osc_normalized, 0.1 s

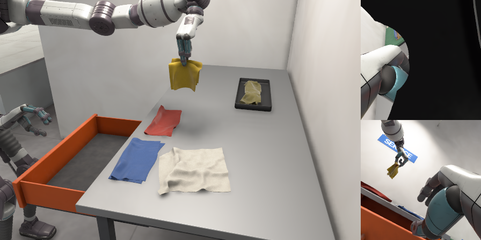R 403 -95 889, 89 4 -46, 46 2 89, 48, tips 21 24 153, 30 92 155, 6 92 154. L 937 103 1140, 2 -1 -100, -1 100 -1, 0, tips 22 -50 152, 24 -70 154, 9 -56 79. Base. Camera 1188 -982 1435, -22 87 -44, 97 24 0

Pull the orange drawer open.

[-0.008, 0.000, -0.001, -0.001, 0.007, -0.001, 0.19, 0.000, 0.000, 0.000, 0.000, 0.000, 0.000, 0.000, 0.000, 0.000, 0.000, -0.002, -0.020, 0.000, 0.000, 0.000, 1.00, 0.000, 0.000, 0.000, 0.000, 0.000, 0.000, 0.000, 0.000, 0.000, 0.000, 0.000, 0.000]
